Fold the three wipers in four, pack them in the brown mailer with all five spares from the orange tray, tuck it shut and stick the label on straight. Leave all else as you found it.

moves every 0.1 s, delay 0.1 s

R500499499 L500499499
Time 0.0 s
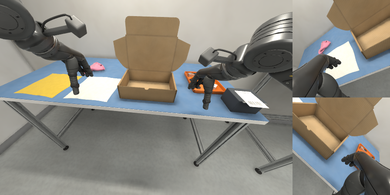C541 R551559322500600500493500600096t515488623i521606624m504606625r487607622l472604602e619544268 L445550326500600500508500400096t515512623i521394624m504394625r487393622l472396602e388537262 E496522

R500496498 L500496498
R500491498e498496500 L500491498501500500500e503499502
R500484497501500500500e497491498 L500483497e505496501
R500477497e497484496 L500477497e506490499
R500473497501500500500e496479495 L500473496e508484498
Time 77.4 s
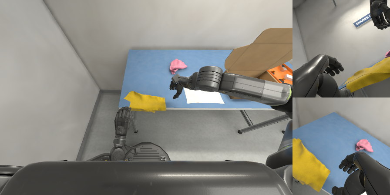C557 R538610329481598493493506600049t515515625i521579625m504579625r488579622l473582610e624564280 L475640310515541590501591458049t515485624i521421626m504421625r487420622l473418609e401620224 E500554

R501498499509500501500 L500516499509499501500
R500499499508500500500 L500513500507500500500
R500500499505500500500 L500509501504500500500
hold
hold
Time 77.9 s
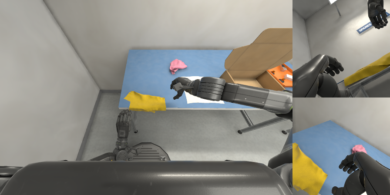C557 R539610329480598508494491599049t515515625i521579625m504579625r488580622l473582610e626565276 L475646310514527595500596473049t515485624i521421626m504421625r487420622l473418609e405623227 E500554

hold
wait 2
R499499502 L499500501
hold
hold
L499500501
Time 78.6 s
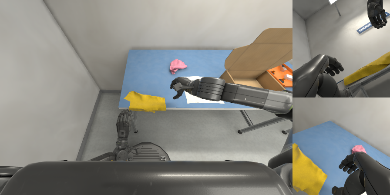C557 R539610329480598509494490599049t515515625i521579625m504579625r488580622l473582610e626565276 L475647310514527595500596473049t515485624i521421626m504421625r487420622l473418609e405623227 E500554

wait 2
R499500501
R497501500499501502500
R494502498498502505500
R490504496496502508500
R486505494494503511500e499502501
R482507492492504515500
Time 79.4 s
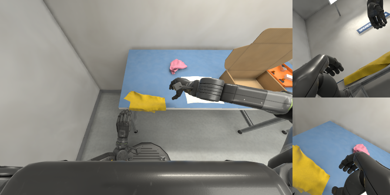C557 R537610328476597507496491600049t515515625i521579625m504579625r488580622l473582610e626566276 L475647310514527595500596473049t515485624i521421626m504421625r487420622l473418609e405623227 E500554

R478506491490506518500
R475507488487508522500
R472506486484509525500
R470506485481510527500e498512498
R469503484479512529500e497513498
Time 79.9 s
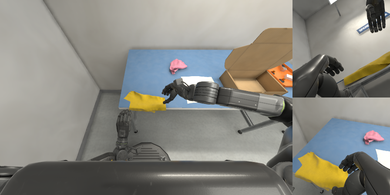C557 R526613323448585495506509599049t515515625i521579625m504579625r488580622l473582610e625571276 L475647310514527595500596473049t515485624i521421626m504421625r487420622l473418609e405623227 E500554

R469501483476514531500e497515496
R469498483472515533500e497518494
R470495484468516534500e497519493
R472493485465517535500e496520492
R476491487462518536500e496521490
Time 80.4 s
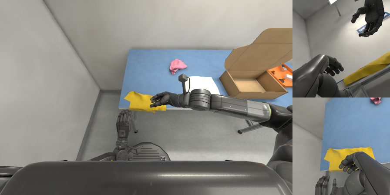C557 R508612313408536484510558581049t515515625i521579625m504579625r488580622l473582610e623579274 L475647310514527595500596473049t515485624i521421626m504421625r487420622l473418609e405623227 E500554

R479490490458518537500e496522489
R484490493455518537500e496522487
R488490496453518537500e495521486
R492492499451518537500e495521484
R497494502449517538500e495521483
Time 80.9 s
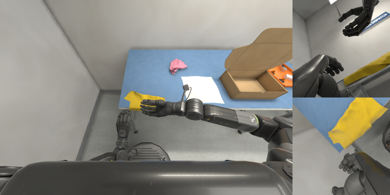C557 R498605309405473513476594523049t515515625i521579625m504579625r488580622l473582610e621589268 L475647310514527595500596473049t515485624i521421626m504421625r487420622l473418609e405623227 E500554

R501497504448516539500e495521481
R506500506449514539500e495520480
R509503506449513540500e495519479
R513508507450512540500e495518478
R515511507452512540500e495516477
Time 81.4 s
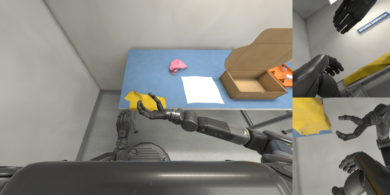C557 R501603313443458570421551466049t515515625i521579625m504579625r488580622l473582610e619600259 L475647310514527595500596473049t515485624i521421626m504421625r487420622l473418609e405623227 E500554

R517514506454511540500e494515476
R519516505457511540500e494514475
R520517503461511539500e495513475
R522519502464512539500e495511475
R523520500467512539500e495510476
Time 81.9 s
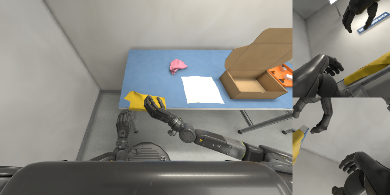C557 R511611317475498597410463477049t515515625i521579625m504579625r488580622l473582610e616607247 L475647310514527595500596473049t515485624i521421626m504421625r487420622l473418609e405623227 E500554

R523520499471512537500e495508476
R522520497475511535500
R522519496479511532500
R521518495482511529500
R520516494484511526500
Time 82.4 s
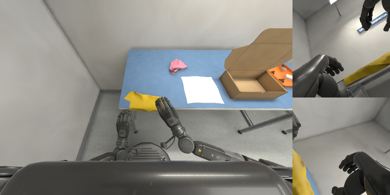C557 R521622316483531593445418517049t515515625i521579625m504579625r488580622l473582610e614610237 L475647311514527595500596473049t515485624i521421626m504421625r487420622l473418609e405623227 E500554

R518515494487510523500
R516513494489510520500
R513511496492508516500
R511508496494507513500
R508506497496505509500
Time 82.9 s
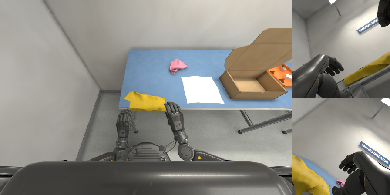C557 R531630312482547587489412545049t515515625i521579625m504579625r488580622l473582610e613611229 L475647311514527595500596473049t515485624i521421626m504421625r487420622l473418609e405623227 E500554

R505504498497503506500
hold
hold
hold
R498508500504501500500
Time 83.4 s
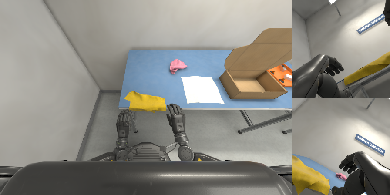C557 R534632311482549585499413549049t515515625i521579625m504579625r488580622l473582610e613611227 L475647311514527595500596473049t515485624i521421626m504421625r487420622l473418609e405623227 E500554

R497518499508502500500
R495527499511502499500
R494529499513501499500
R493528499513501499500
R494523499511501500500
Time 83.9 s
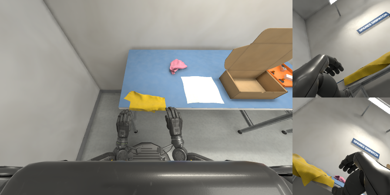C557 R532641311484536592500407537049t515515625i521579625m504579625r488580622l473582610e606617228 L475647311514527595500596473049t515485624i521421626m504421625r487420622l473418609e405623227 E500554

R497514499506500500500
R499505500502500500500
hold
hold
R500500501
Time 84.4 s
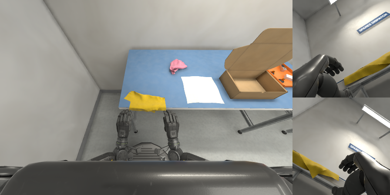C557 R531647310484527595500404527049t515515625i521579625m504579625r488580622l473582610e601621229 L475647311514527595500596473049t515485624i521421626m504421625r487420622l473418609e405623227 E500554

hold
R501501501
hold
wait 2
R499499504 L500500504
R499499507 L500500507
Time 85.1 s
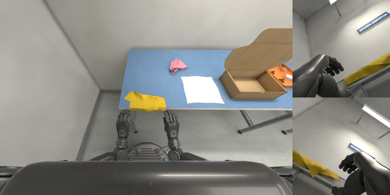C557 R531647310485527595500404527049t515515625i521579625m504579625r488580622l473582610e601621229 L475647311514527595500596473049t515485624i521421626m504421625r487420622l473418609e405623227 E500554

R499499509 L500499509
R499500510 L500499510
R499499510 L500499511
R499499511 L500500512
R499498512 L500499512
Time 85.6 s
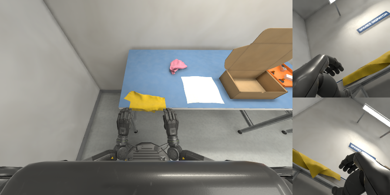C557 R530647314485527595500404527049t515515625i521579625m504579625r488580622l473582610e600621231 L475647314514527595500596473049t515485624i521421626m504421625r487420622l473418609e406624229 E500554

R499498513500499500500 L500499513
R499498513 L500498513
R499497513 L500498513
R500494510 L500495510
R500491506 L500493507
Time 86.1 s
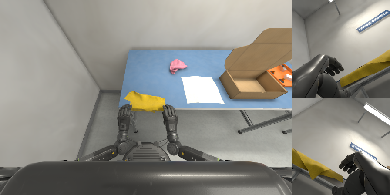C557 R530646320484527595500404527049t515515625i521579625m504579625r488580622l473582610e599622234 L475646320514526595500596473049t515485624i521421626m504421625r487420622l473418609e407624232 E500554

R500490503 L500490503
R500489501 L500489501
R500490500 L500489499
R500491499 L499490499
R500493499 L499491499
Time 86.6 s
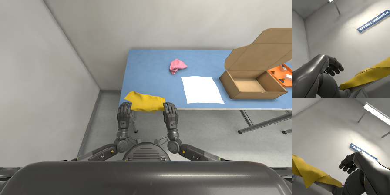C557 R530642321484527595500404527049t515515625i521579625m504579625r488580622l473582610e601621234 L475642322514527595500596473049t515485624i521421626m504421625r487420622l473418609e406623233 E500554

R500495499 L500493499
L500496499
R500499500
hold
hold
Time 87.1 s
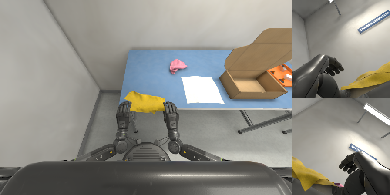C557 R530639321484527595500404527049t515515625i521579625m504579625r488580622l473582610e602620234 L475639321514527595500596473049t515485624i521421626m504421625r487420622l473418609e404623232 E500554

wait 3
Rt500508500i500495500m500495500r500495500l500497500 L500500501t500494500i500505500m500505500r500505500l500505500
R500501501 L500501501
Ri500495500m500495500r500495500l500496500 Li500506500m500505500r500505500l500505500
R500501500t500505500i500495500m500495500r500495500l500497500 L500501500t500496500i500506500m500505500r500505500l500505500
R500501500t500505500i500496500m500495500r500494500l500496500 L500501500t500496500i500506500m500505500r500506500l500505500
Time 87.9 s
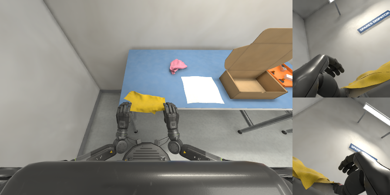C557 R530640321484527595500404527036t515523625i521574625m504574625r488574622l473578610e602620234 L475640321514527595500596473038t515480624i521427626m504426625r487425622l473424609e405623232 E500554

R500502500t500505500i500496500m500495500r500494500l500496500 Lt500496500i500506500m500505500r500506500l500505500
Rt500505499i500496500m500495500r500494500l500496500 L500501501t500496500i500506500m500505500r500506500l500505500
R499501501t500505499i500496500m500495500r500494500l500496500 L500501501t500496500i500506500m500505500r500506500l500505500
R499501501t500505500i500496500m500495500r500494500l500496500 L500502501t500496500i500506500m500505500r500506500l500505500
R500501500t500503500i500496500m500495500r500494500l500495500 Lt500496500i500506500m500505500r500506500l500505500
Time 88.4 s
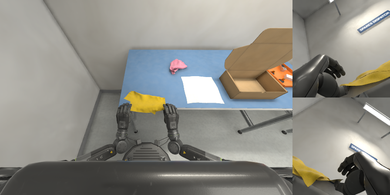C557 R530640320484527595500404527021t515530624i521567625m504566625r488564622l472572610e601620234 L475640321514527595500596473023t515474624i521437626m504434625r487435622l472432609e405623232 E500554

R500501500t500503500i500496500m500495500r500494500l500495500 L500501500t500495500i500506500m500505500r500506500l500505500
R500501500t500504500i501495500m500495500r500494500l500495500 L500501500t500495500i500507500m500505500r500506500l500505500
R500501501i501495500m500495500r500494500l500494500 Lt500495500i500507500m500505500r500506500l500505500
R500501501t500504500i500495500m500495500r500494500l500494500 L500501500t500495500i500507499m500505500r500506500l500505500
R500501501t500504500i500495500m500495500r500494499l500494500 L500501500t500495500i500507498m500505500r500506500l500505500
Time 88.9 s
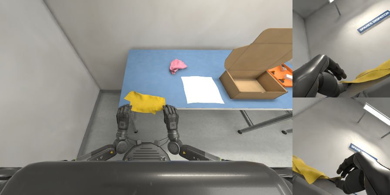C557 R530641320484527595500404527008t515535624i521560625m504558626r488555622l472563610e601621234 L475641320514527595500596473007t515467625i521447626m504442625r487444622l472440609e405623232 E500554

R500501500t500504500i500495500m500494500r500494499l500494500 L500502500t500495500i500506499m500505500r500506500l500506500
R500501500t500504500i500495500m500494500r500495500l500494500 Lt500495500m500505500r500506499l500506500
R500502500t500505500i500495500m500494500l500494500 L500501501t500494500m500505500l501506500
Rt500506500i500494500m500495500l501494500 L500501501t500493499m500505499l501505500
Rt500507499i500493498m500496499l501494499 Lt500491499m500504500
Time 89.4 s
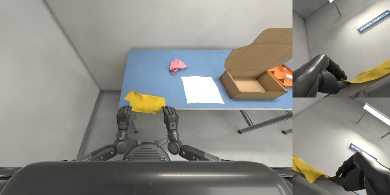C557 R530642320484527595500404527000t515539625i521554626m504550626r488547622l472554610e601621234 L475642320514527595500596473000t515462626i521450625m504450626r487453621l472449610e405623232 E500554

R500500501t500506499i499497499 Lt501489497m500502499
Rt502521492i498489496m501492496 Lt503474489i498513495m501505497
Rt505536482i498481491m502488493 Lt506460478i497522489m501510494
Rt507545472i498475487m502485491 Lt507457474i497526487m501510494
Rt507543473 Lt507460475
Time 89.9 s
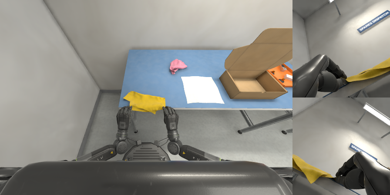C557 R530642320484527595500404527000t513542625i520551626m502549626r488547622l473549609e601621234 L475642320514527595500596473000t515455624i521448626m505454624r487453621l473451609e405623232 E500554

hold
Li496526487
hold
hold
Lt507464477
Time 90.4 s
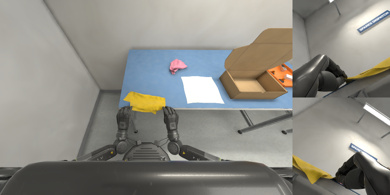C557 R530642320484527595500404527000t515544624i521551626m504550626r488547622l473549609e601621234 L475642320514527595500596473000t514452623i522448626m504454624r487453621l473451609e405623232 E500554

hold
hold
R500492502498500500500 L500493501498500500500
R500485504495500500500 L500485502495500500500
R500477506493501500500t506540475 L500477504493500500500
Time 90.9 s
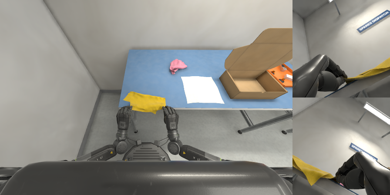C557 R530640320484528595500404529000t515544624i521552626m504549626r488547622l473549609e601621234 L475640320514528595500596472000t514452623i522448626m504454624r487453621l473451609e405623232 E500554

R500475506492501500500 L499475505491500500500
R500471507490500500500 L499472506490500499500
R500469508488500500500 L499469506488500499500
R499466510487500500500 L498466508487500500500
R499465511486500500500 L497464509486500500500
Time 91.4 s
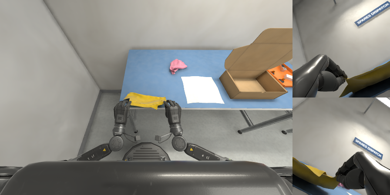C557 R530628323485544588500410544000t515545624i521552626m504549626r488547622l473549609e606618232 L475628322514544589501589455000t514452623i522448626m504454624r487453621l473451609e401620229 E500554

R498462511485500500500e502499515 L496462511485500500500e496498514
R497461512483500500500e500500526 L496461512483500500500e497498526
R495461512482500500500e495501537 L496461513482500500500e498498536
R494462512482500500500e489502545 L495463512483500500500m502510494e501497542
R493467509485499499500 L496472509487500500500
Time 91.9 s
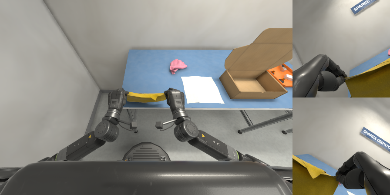C557 R529612327485564575500424565000t515545624i521552626m504549626r488547622l473549609e606617241 L473611327514564576501576435000t514451623i522448626m504454624r487453621l473451609e399619237 E500554

R495481505491499499500
R497493502t506539475 L500496501497500500500
Lm502509495
hold
hold
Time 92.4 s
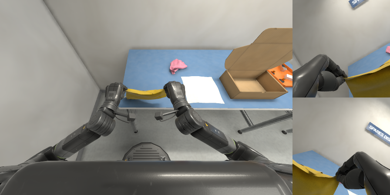C557 R527603329485574566499433574000t515545624i521552626m504549626r488547622l473549609e602618253 L472604328514573567501568427000t514451622i522448626m504454624r487453621l473451609e400618246 E500554

Lm500510494
hold
hold
hold
hold
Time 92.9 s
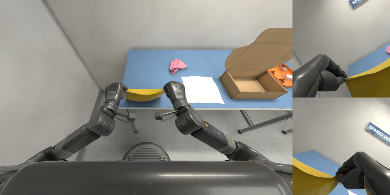C557 R527603329485574566499433574000t515545624i521552626m504549626r488547622l473549609e602618252 L472604328514573567501568427000t514451623i523448626m505454624r487453621l473451609e400618246 E500554

hold
hold
hold
hold
hold
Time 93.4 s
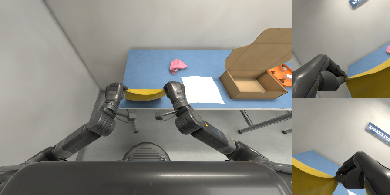C557 R527603329485574566499433574000t515545624i521553626m504549627r488547622l473549609e602618252 L472604328514573567501568427000t514451623i523448626m505454624r487453621l473451609e400618246 E500554

hold
hold
hold
hold
hold
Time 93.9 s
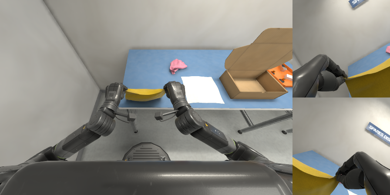C557 R527603329485574566499433574000t515545624i521553626m504549627r488547622l473549609e602618252 L472604328514573567501568427000t514451623i523448626m505454624r487453621l473451609e400618246 E500554

hold
hold
hold
hold
hold
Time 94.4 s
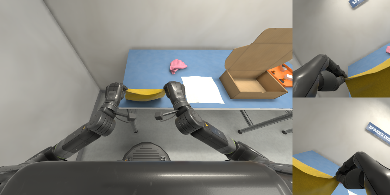C557 R527603329485574566499433574000t515545624i521553626m504549627r488547622l473549609e602618252 L472604328514573567501568427000t514451623i523448626m505454624r487453621l473451609e400618246 E500554

hold
hold
hold
hold
hold
